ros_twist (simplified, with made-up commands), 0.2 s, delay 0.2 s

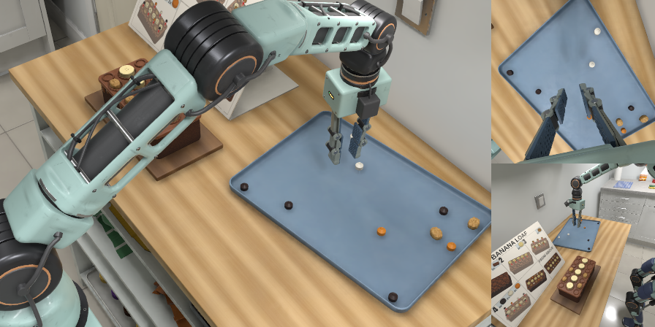R 646 32 114, 1 5 -100, 97 -23 0, 30. Base. Camera -61 -625 1066, 41 56 -72, 81 -59 0

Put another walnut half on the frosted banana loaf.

twist: {linear: {x: 0.084, y: -0.230, z: -0.043}, angular: {x: -0.03, y: 0.01, z: -0.16}}
gripper: {position: 0.030}
cmd_vel: {linear: {x: 0.000, y: 0.000}, angular: {z: 0.00}}
